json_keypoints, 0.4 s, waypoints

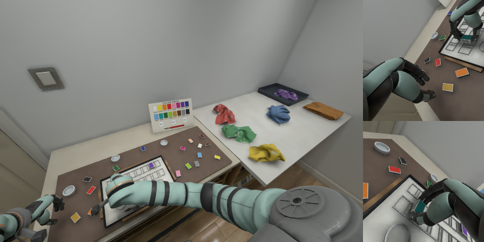R 456 43 52, 8 13 -99, 100 0 8, 27, tips 13 20 104, 18 59 105, 3 59 106. L 424 212 120, 0 0 -100, -96 26 0, 22, tips 12 -22 105, 18 -56 106, 3 -56 106. Base. Camera 113 -43 627, 67 -41 -62, -49 -87 4
{"right": {"points": [446.0, 27.5, 170.6, 432.7, 42.8, 50.0, 479.5, 42.6, 54.0], "thumb": [12.8, 19.6, 104.4], "index": [18.0, 58.9, 105.1], "middle": [3.5, 59.5, 105.5]}, "left": {"points": [423.2, 211.7, 240.0, 403.5, 217.7, 120.0, 443.9, 206.7, 120.1], "thumb": [12.3, -21.9, 105.1], "index": [18.2, -56.2, 105.8], "middle": [3.4, -56.4, 105.5]}, "base": [0.0, 0.0, 0.000]}

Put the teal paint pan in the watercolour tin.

{"right": {"points": [443.3, 26.8, 160.6, 437.4, 42.0, 40.7, 469.4, 41.9, 43.4], "thumb": [13.6, 28.0, 102.4], "index": [17.9, 53.9, 104.1], "middle": [3.5, 55.5, 104.5]}, "left": {"points": [424.3, 213.0, 239.9, 403.9, 218.6, 119.9, 444.8, 207.8, 119.9], "thumb": [12.4, -22.1, 105.0], "index": [18.2, -56.9, 105.8], "middle": [3.3, -57.7, 105.5]}}
